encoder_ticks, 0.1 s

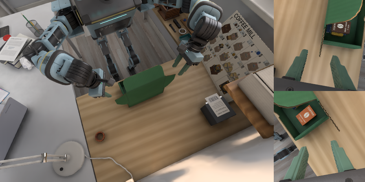R joints 140 33 -84 71 109 -97 -24, 617 -184 218, 0 27 -96, 92 -39 -10, 44. L joints 140 28 -84 60 113 -89 -58, 664 158 232, 8 -42 -90, -99 4 -11, 44. Torso joints 263. Base. Camera 934 -140 816, -39 11 -91, 41 91 -6
3641,2420,1097,2859,3286,949,1779,44,3641,2366,1091,2729,3331,1037,1393,44,263,0,0,2048

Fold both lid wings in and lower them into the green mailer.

3637,2378,1112,2750,3288,931,1592,44,3653,2287,1069,2579,3335,946,1372,44,262,0,0,2048
